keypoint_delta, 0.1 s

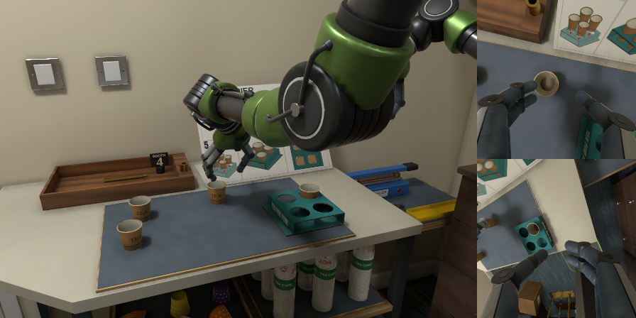R 305 192 773, -20 98 1, 98 20 1, 26, tips 0 -22 146, 12 21 146, -12 21 146. L -36 337 799, -16 92 36, 91 0 40, 59, tips 0 39 145, 12 -37 146, -12 -38 146. Base. Camera 1257, -1 36 93, 100 2 0

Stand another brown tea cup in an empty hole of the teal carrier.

R499500501500501499500501499t500500500i500500500m500500500 L477507504501501502494500495t500500500i500500500m500500500
